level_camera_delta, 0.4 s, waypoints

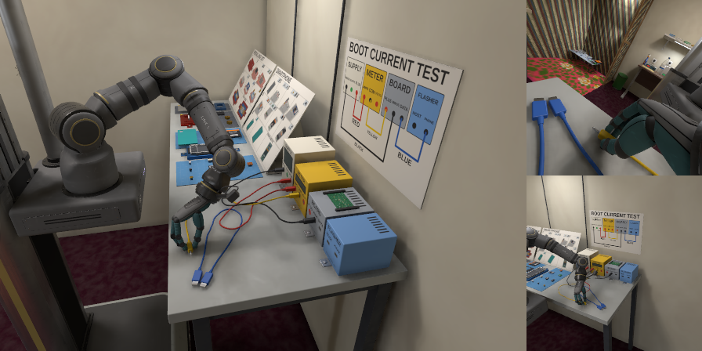R -166 527 598, 3 95 -32, -95 -7 -30, 10, tips 13 26 105, 17 49 106, 4 49 105. Base. Camera 541, 1 49 87, 100 -2 0

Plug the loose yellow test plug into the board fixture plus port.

R501503501500500500490t503524490i499484493m500493497 B500500500
